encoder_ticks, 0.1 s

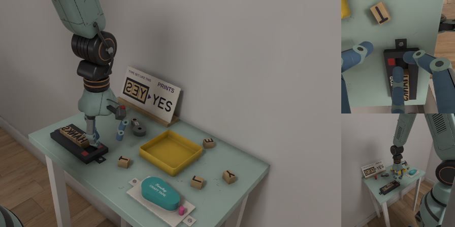R joints 1 16 134 0 22 -139, 329 -6 69, 0 0 -100, -74 67 0, 40, tips 0 -49 147, 15 9 147, -15 9 146. Torso joints 272. Base. Camera -147 -479 550, 75 42 -52, 53 -85 7
2060,2227,3567,2052,2303,463,40,0,-49,147,15,9,147,-15,9,146,272,0,0,2048

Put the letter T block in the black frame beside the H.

2122,2240,3555,2074,2303,596,40,0,-49,147,16,9,146,-15,9,146,272,0,0,2048
